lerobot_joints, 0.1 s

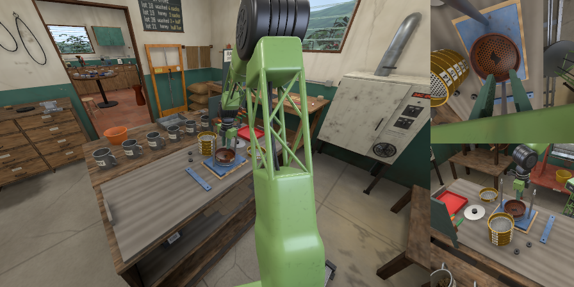R joints 2 28 110 0 42 -122, 769 -19 157, 0 0 -100, -86 -51 0, 28. Torso joints 619. Base. Head -10 33. Camera 27 179 681, 83 -15 -54, -18 -98 0
{"j1.pos": 1.5, "j2.pos": 27.9, "j3.pos": 109.7, "j4.pos": 0.2, "j5.pos": 42.1, "j6.pos": -122.5, "grip.pos": 27, "t1.pos": 619.0, "forward.pos": 0.0, "left.pos": 0.0, "turn_left.pos": 0.0, "pan.pos": -10.1, "tilt.pos": 33.0}

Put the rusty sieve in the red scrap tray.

{"j1.pos": 3.7, "j2.pos": 28.0, "j3.pos": 114.0, "j4.pos": -0.1, "j5.pos": 38.0, "j6.pos": -124.5, "grip.pos": 27, "t1.pos": 619.0, "forward.pos": 0.0, "left.pos": 0.0, "turn_left.pos": 0.0, "pan.pos": -10.1, "tilt.pos": 33.0}
